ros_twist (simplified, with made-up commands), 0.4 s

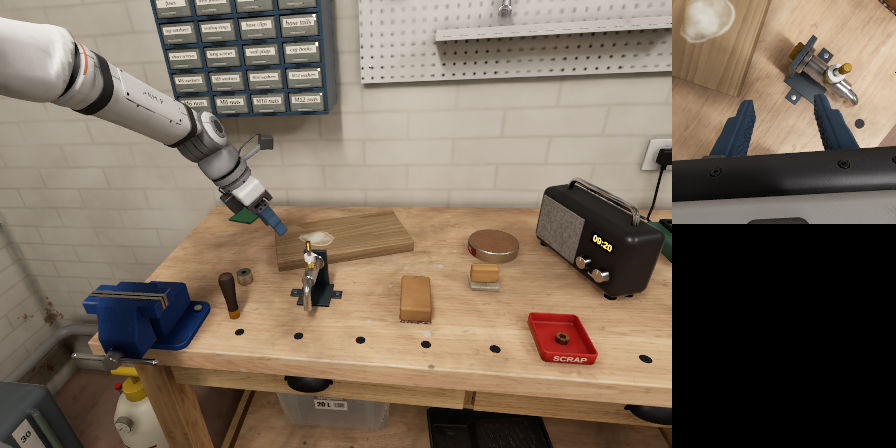R 543 -293 174, 17 -42 -89, -88 -48 6, 53. Camera -171 -385 550, 88 -4 -48, -8 -99 -6

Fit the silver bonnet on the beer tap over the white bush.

twist: {linear: {x: 0.103, y: 0.177, z: -0.172}, angular: {x: 0.74, y: 0.43, z: 0.43}}
gripper: {position: 0.054}
